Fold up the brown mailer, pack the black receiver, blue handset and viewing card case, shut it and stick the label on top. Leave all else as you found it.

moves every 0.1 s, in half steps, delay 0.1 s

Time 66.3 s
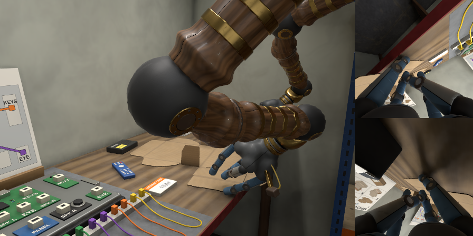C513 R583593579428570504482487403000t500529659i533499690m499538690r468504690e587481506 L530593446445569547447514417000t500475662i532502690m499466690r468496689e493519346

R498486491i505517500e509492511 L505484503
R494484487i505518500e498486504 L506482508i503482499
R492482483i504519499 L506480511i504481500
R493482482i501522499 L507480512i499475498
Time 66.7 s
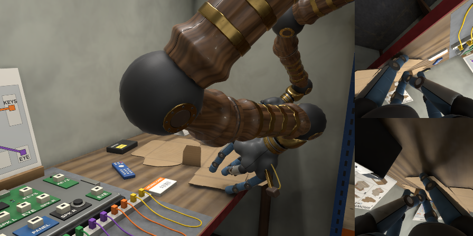C513 R583590579427568501482482403000t500529659i539497691m499538690r468504690e589479509 L530590446446568550447519417000t500475662i538504690m499466690r468496689e492518344

R492484481i499523498 L508482514i498474498
R489486480i502524498 L508486517i502473498
R489494483i502525498 L507492515i504476499
Li506475500
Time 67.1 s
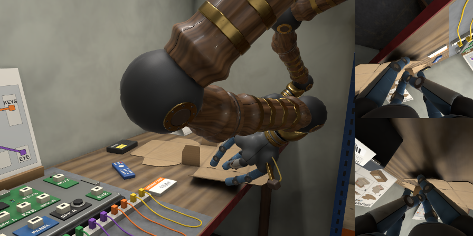C513 R583586577427568501482482403000t500529659i527498689m499538690r468504690e586477507 L531586447447568550447519417000t500475662i529501688m499466690r468496689e492518346

Ri512525499 Li508474500
Ri516523500 Li510473500
Ri520521501 Li511474500
Ri523518502 L502502509i512475500
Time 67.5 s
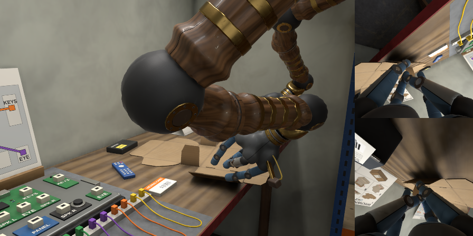C513 R583585577427568500482481403000t500529659i515509685m499538690r468504690e586476507 L532586448447568550447519417000t500475662i524497688m499466690r468496689e492518346

Ri526516502 Li517475500
Ri528515502 Li521476501
Li523478502
Ri528511503 Li524479502
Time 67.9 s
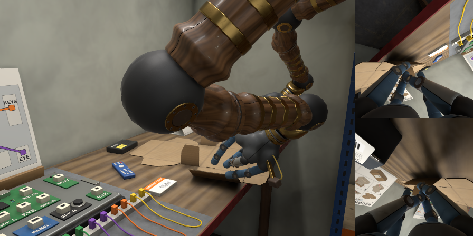C513 R582585576427568500482480404000t500529659i514513682m499538690r468504690e586476508 L532586448447568550447520418000t500475662i521492686m499466690r468496689e492518345

R493502488500498500500i532511505 L505498516501502502500i525479502
R490488488504496499500i527506504 L508486527498502504500i518482500
R491476482509494498500i518504503 L511476527495504504500i510488499
R490476472509494498500i514505502 L514476527495506504500i507490499
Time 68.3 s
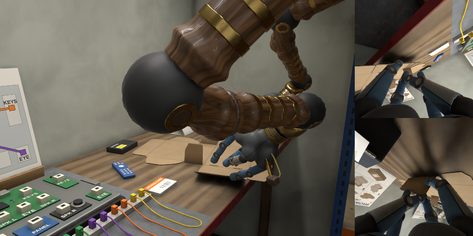C513 R581585576427568499484482403000t500530658i541517686m499538690r468504690e584476506 L532585451447568550446518418000t500475662i540480690m499466690r468496689e492519348

R489478468507492499500i510504502 L513478526495508504500i506494499
R488482469507490499500i506505502m500497500 L513482526495508504500i505495500
R493492485509496498500i503504501m500496500 L507492512493504503500i504496500
R503502507507504497500i500505501m499493499 L500502490490496503500i503496500
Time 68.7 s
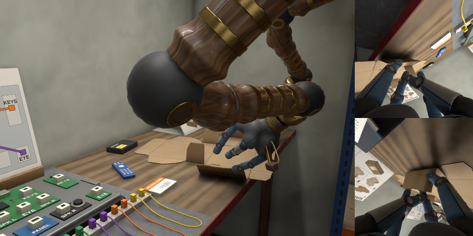C513 R579580570428570500490490401000t500529659i552508691m499540691r468504690e577473501 L534580456447569549441511420000t500475662i540482690m499466690r468496689e493518354

R509510521509506495500i498504500 L493510475488492504500i501497500
R512514524513506494500t500501499i495503500m500495499 L492514473487494506500i499500500
R509512521515508496500i495501500 L493514475487494506500i495503499
R509504518515510496500t500501500i493500500m500496499 L492508478488492507500i497504500
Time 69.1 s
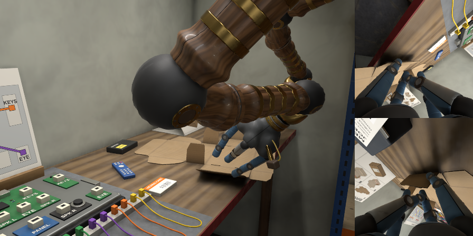C513 R580582574431572509487499401000t500529659i551511691m499538691r468504690e576474499 L533582452444572541443501418000t500475662i542481690m499466690r468496689e494519356

R521488507512504496500i488497499 L509490480489496506500i493511499e508504519
R535468490507496497500i484495498m500495499 L533468481491504502500i494511500
R548466467507490497500t500500499 L558466489493510501500
R553480442507484497500t500499500i492497499 L577482503493514501500
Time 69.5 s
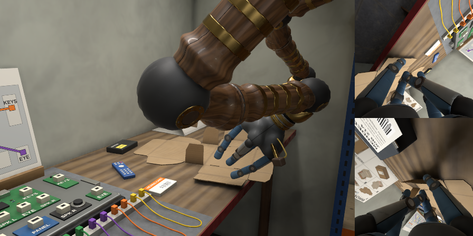C513 R585580576434573516485508401000t500529659i539508691m499538691r468504690e574474497 L535580448441573534444493418000t500475662i534492690m499466690r468496689e496520359

R535502428505486496500t500500499i497499499 L574502525494514502500
R505520427503488497500t500498501m500496499 L554518549494510502500
R484542438502492499500t500497502 L530542553497506503500
R475562459t500496503m500497499 L509562544
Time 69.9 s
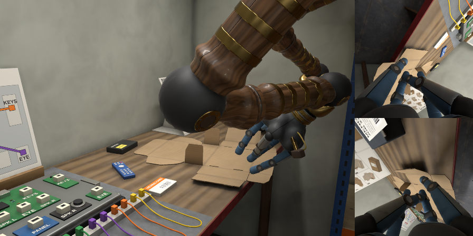C513 R592580562434574513495513401000t500528660i531505689m499537691r468504690e571477491 L550580453443574535436488424000t500475662i532494690m499466690r468496689e504525370

R481552477t500503498 L498552527
R493522488m500498499 L498522510
hold
Rm500499500 L499500496
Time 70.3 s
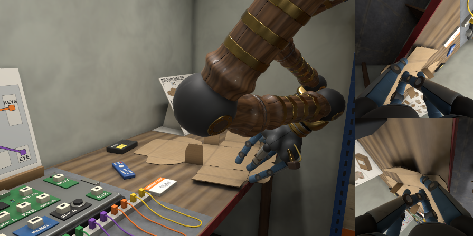C513 R588590556434574512496513401000t500528660i532505689m499535690r468504690e570482487 L551590460443574536436487424000t500475662i532494690m499466690r468496689e509527373

Rt500498501m500501500
R488490476499498498500m500501500 L503500497509500495500
R468480441t500499501m500499500 L509502495521500491500
R447480422497494493500t500503498m500496500 L512506490527500489500
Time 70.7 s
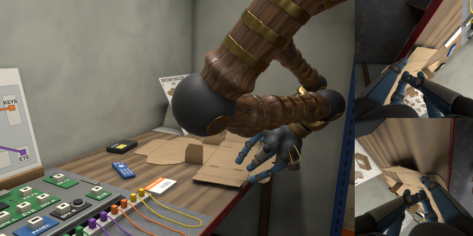C513 R587589554435575511497512401000t500527661i532505689m499536690r468504690e569481485 L551590460444574538436490424000t500475662i532495690m499466690r468496689e508527372

R433492420493488485500 L514512489531500488500
R426504426489484480500t500503498m500497500 L511524494528502490500
R422510432487482480500t500501499m500496499 L506536498519502492500
R435514444489484483500t500502498m500495499 L503530500511500494500
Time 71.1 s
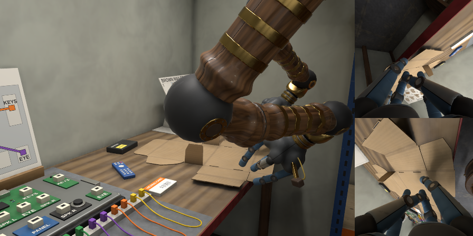C513 R574588537441581503505508400000t500528661i532505689m499537691r468504690e557475468 L554593459450568553436512425000t500475662i532495690m499466690r468496689e505527364

R454518462493488488500m500496499 L503512500
R474524477494494492500t500501499
R490534490497498497500
R497528497 L504500505506500498500
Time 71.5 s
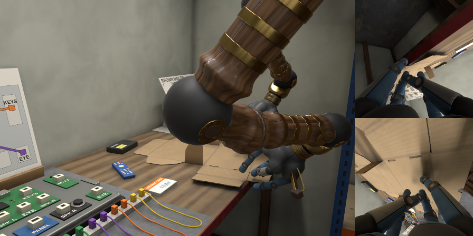C513 R563592528450586493514500401000t500527661i532505689m499536690r468504690e554474458 L554597460452567557436517425000t500475662i532495690m499466690r468496689e505527363

R500514497t500500499i506500502m500497499 L507502512516500495500
Ri511500503 L506492513516500495500
Ri513500504 L503474510510502497500
Rt500501499i515501504m500499500 L505466509i500499500
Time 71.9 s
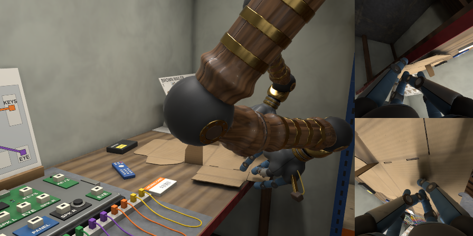C513 R563595527451587493515500401000t500527661i521505686m499535690r468504690e554476458 L555596462454563562437525427000t500475662i533496690m499466690r468496689e505527362

Rt500502499i516501505m500499500 L506466511
Ri517501505 L508466517497500500500i500498500
Ri516501504 L509466521493498503500i500497500
Rt500501500i523501505 L512466524488502507500i501497500
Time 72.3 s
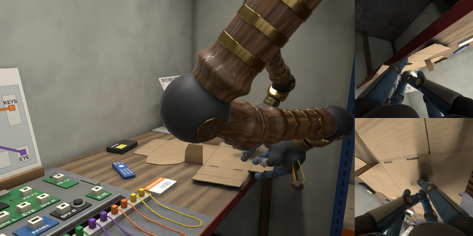C513 R563595527451587493515500401000t500527661i521505687m499536690r468504690e554476458 L556589464455563563436526428000t500475662i533497690m499466690r468496689e504526363

L513466526486510508500i499497499
Rt500502498i525501504m500497500 L511472527483514508500
Rt500503497i526501504 L510478528483514508500i498498499
Rt500502498i527501504m500496499 L513482528483514508500
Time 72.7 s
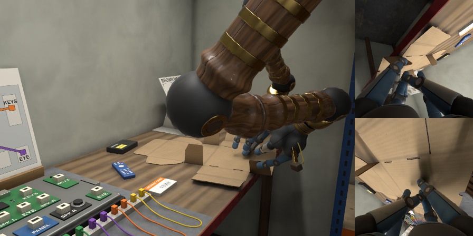C513 R563595527451587493515500401000t500528661i521505687m499537691r468504690e554476458 L558582470454567558431514429000t500475662i534494690m499466690r468496689e506526370

Ri528500504m500497499 L513486528482516509500
Rt500501498i530500504m500497499 L517486540488522507500i498499499
Ri531501504m500496499 L523488558495530504500e484468544
Rt500500499i532501504m500497499 L526500564500534500500i497499499e478464540
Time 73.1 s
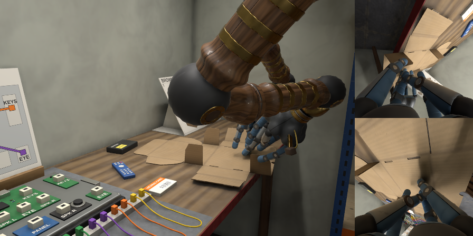C513 R562595527451587493515500401000t500528660i522505688m499537690r468504690e554475458 L561579477457571556421501438000t500475662i532494689m499466690r468496689e506522379

Rt500502498i533501503 L526514561502532499500i496499499
Rt500503498i534500503 L520526551502528499500i496499499
Ri537500503 L516534539502524499500i497499499
Ri534500505 L510536525500518497500i498499500
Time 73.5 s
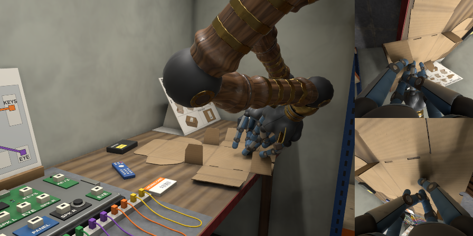C513 R562595527450587493515500401000t500528660i525505686m499535690r468504690e554476458 L567582491471571564409500458000t500475662i529494688m499466690r468496689e504516387

Rt500501499 L508536517500514497500
Ri540500506m500498500 L506530508i500500501
Ri533501507 L504520502500504500500i504500501
Ri541501506 L503510500i506500502
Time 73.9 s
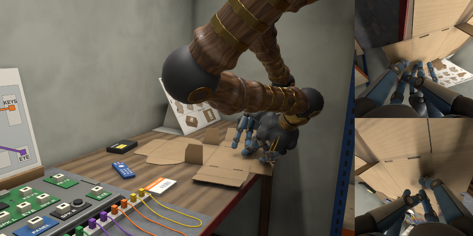C513 R562595527450586493515500401000t500528660i528505685m499536690r468504690e554476458 L569590496478571566405501467000t500475662i527494688m499466690r468496689e504516388

R506510498499500498500t500501499i533501507 L501504502i506501502
Ri539501506m500496499 Li505501501
Ri533501506
Rt500501499i536501506 Li506501501
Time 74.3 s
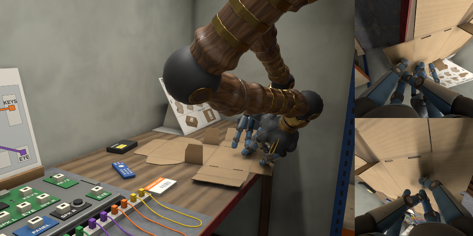C513 R562595527450587493515500401000t500528660i527505687m499536690r468504690e554475458 L569591496478571567405501468000t500475662i529494689m499466690r468496689e504516389

Ri537501506m500498500 Li508501501
Ri536501506 L497478490500492500500
Ri538501505m500497500 L491446476500482500500i509501501
Rt500501499i537501505m500495499 L486438457500472500500i510500501
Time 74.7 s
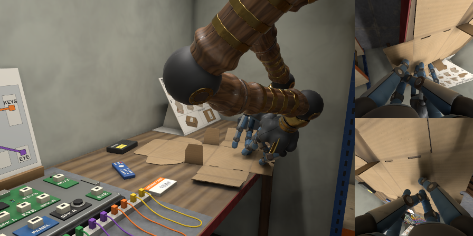C513 R562594527451587493515500401000t500528660i526505688m499537691r468504690e554475458 L569589495477571566406501466000t500475662i527495689m499466690r468496689e504516388

Ri538501505m500496499 L478450441500466500500i508500501e508518478
R510494510t500500499i541501505 L475466430501462502500i506499501e512524473
R521464529501502502500i542501504 L472482427500462503500i505499501
R540454547503506507500t500501499i538500503m500497499 L469478458497472500500
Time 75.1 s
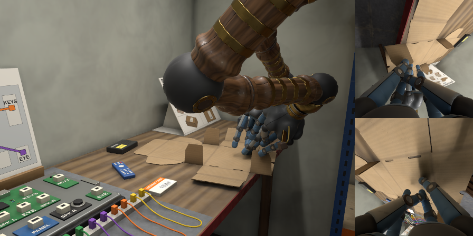C513 R562593528451587492515500401000t500527661i531506689m499536690r468504690e554475458 L564578482463572559416502445000t500475662i528495689m499466690r468496689e505520382

R557466555504508512500i520499500 L465460505496486498500i505500501
R568480559508512514500i481499499 L471462547492496496500i505500501
R572490558510514515500i468499498 L483480575487502493500i503500500
R572496558509512518500i471499498m500498500 L491496584486502488500
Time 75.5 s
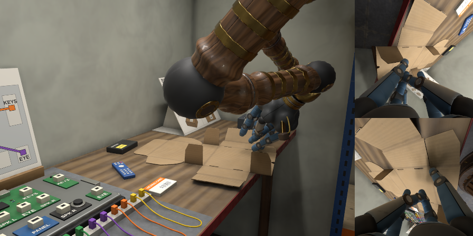C513 R573586540445583499509505400000t500527660i562506692m499535690r468504690e558474470 L556572482458574552424501436000t500475662i530495690m499466690r468496689e505520381

R570498559508512517500i484500498 L495502586484502487500e513478558
R563510560508512514500m500498500 L495516581487504487500e515476557
R552526558508508509500m500496499 L495532571488504489500
R533526541504504505500m500496499 L496554547492502491500
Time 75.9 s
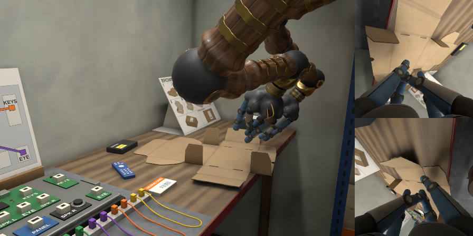C513 R588586554436576510499511401000t500527661i533505690m499536691r468504690e568479486 L555574501465584543423500437000t500475662i525495688m499466690r468496689e509516394

R512510516 L498572520499502496500i507500501
L500560500
R499496493502502499500 L499526493
hold
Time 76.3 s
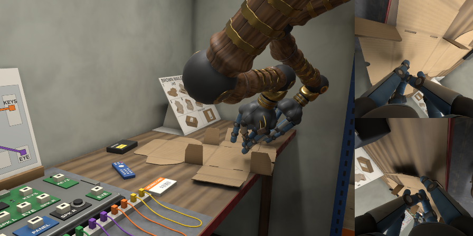C513 R592590560434574512497513401000t500527661i533505690m499535690r468504690e574482491 L555587508469587539422500438000t500475662i525495688m499466690r468496689e513518397

L500500497
L502502499500500500500
Rm500498499
R500502497 L499502498
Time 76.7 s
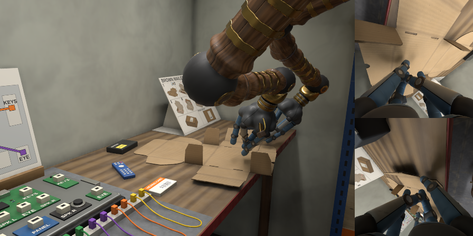C513 R592590560434574512496513401000t500527661i533505690m499535690r468504690e573482491 L555588507469586540422501438000t500475662i525495688m499466690r468496689e513518397

R499512496 L497520497
R498520494m500501500 L497538497500502500500
R497516490 L499540496e506506501
R496508488t500501499m500497500 L500530497e504502502
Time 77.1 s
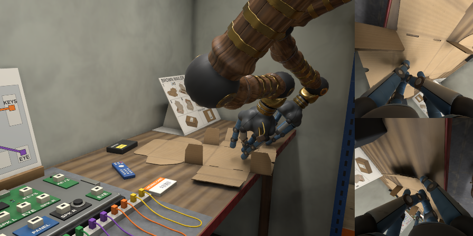C513 R592593559435575512496513401000t500527660i533505690m499535690r468504690e574484491 L554592507469586540422501438000t500475662i525495688m499466690r468496689e514519396

R494504487t500502499m500496500 Li507500502
R494502487 Li512500503
R493500485t500501499i504502501 L496508501i514500503
R493500488497500503500t500502498i505502501 Li515500503
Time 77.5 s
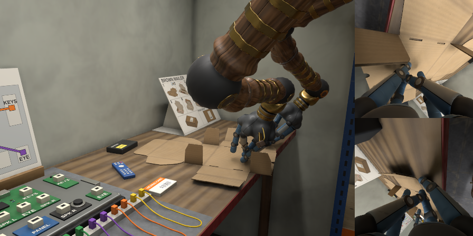C513 R591594557434574513496513401000t500528660i528504689m499537691r468504690e573484489 L555595507470587540421501438000t500475662i518495687m499466690r468496689e515519396

R496500495483500508500i505504501 Li517500503
R501500504472500513500t500501499i505506500m500496499 Li520500503
R502500509466500515500i505507500 Li521499503
R502498509464500513500i505508501 Li521499503
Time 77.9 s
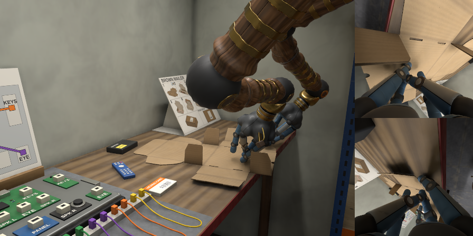C513 R591594557431572505495503400000t500528660i530500689m499536691r468504690e577484494 L555595507470587540421501438000t500475662i518496687m499466690r468496689e515519396

R503496507469500512500t500500499i506509501m500497499 Li525499504
R503494503473500511500i505510501 Li526498506
R502490499481498508500t500503497i505511500m500498499 Li526498506
R499486496488498504500t500505495i503512500 Li529498507
